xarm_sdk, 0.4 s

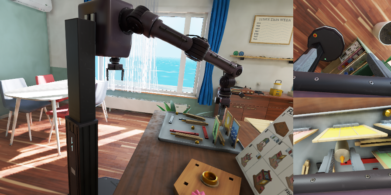R 470 -553 99, 0 0 -100, -88 -48 0, 32. L 301 236 217, 0 0 -100, 94 -35 0, 110. Base. Camera -531 -824 422, 74 63 -25, 66 -75 7
right.set_servo_cartesian([469.7, -552.8, 98.6, 180.0, 0.1, -61.3])
right.set_gripper_position(250)
left.set_servo_cartesian([301.5, 236.2, 217.4, 179.9, 0.2, 69.4])
left.set_gripper_position(850)
base.move(0.0, 0.0, 0.0)

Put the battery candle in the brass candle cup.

right.set_servo_cartesian([413.3, -555.8, 188.6, 180.0, 0.2, -61.3])
right.set_gripper_position(172)
left.set_servo_cartesian([300.9, 236.3, 217.6, 179.9, 0.1, 69.5])
